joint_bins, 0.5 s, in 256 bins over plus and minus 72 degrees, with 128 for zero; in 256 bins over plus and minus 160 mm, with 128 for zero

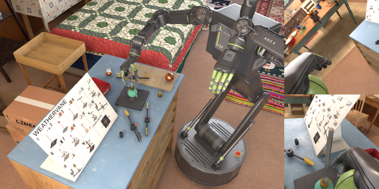R joints 31 68 -40 107 64 -43 52, 505 -285 130, 8 49 -87, 99 -15 1, 32, tips 15 14 125, 15 79 125, 6 44 74, -10 40 66, -21 39 60. L joints 125 49 -88 128 89 -102 94, 383 178 390, 0 0 -100, -95 -31 0, 96, tips 15 12 123, 21 -106 124, 4 -106 125, -13 -107 122, -28 -104 102. Torso joints 429. Base. Camera 1077 639 1059, -42 -59 -69, -81 58 -1

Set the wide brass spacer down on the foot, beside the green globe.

125 124 127 126 122 131 129 62 128 133 128 128 122 128 128 128 128 128 128 128 128 128 128 128 128 128 128 128 128 128 255 128 128 128 128 128 128 128 128 128 128 128 128 128 128 128 128 128 128 128
